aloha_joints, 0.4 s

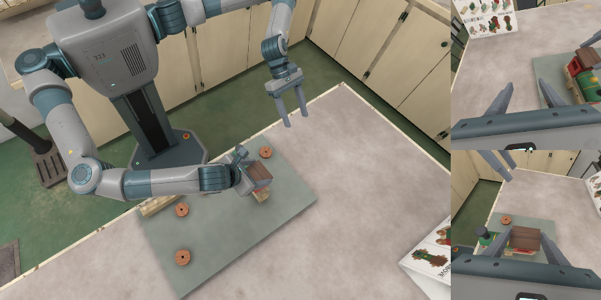R joints 82 4 -77 65 -79 62 -36, 703 203 194, 0 67 -74, 100 1 0, 79. L joints 109 78 -109 126 60 -62 -123, 618 429 223, 66 0 -75, 0 -100 0, 71. Torso joints 803. Base. Camera 937 -64 1008, -40 24 -88, 55 83 -3
[1.909, 1.353, -1.894, 2.191, 1.041, -1.077, -2.154, 0.55, 1.437, 0.077, -1.339, 1.128, -1.378, 1.088, -0.633, 0.62, 0.803, 0.000, 0.000, 0.000]

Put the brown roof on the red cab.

[1.909, 1.353, -1.894, 2.190, 1.042, -1.076, -2.154, 0.55, 1.432, 0.077, -1.340, 1.123, -1.379, 1.086, -0.637, 0.54, 0.803, 0.000, 0.000, 0.000]
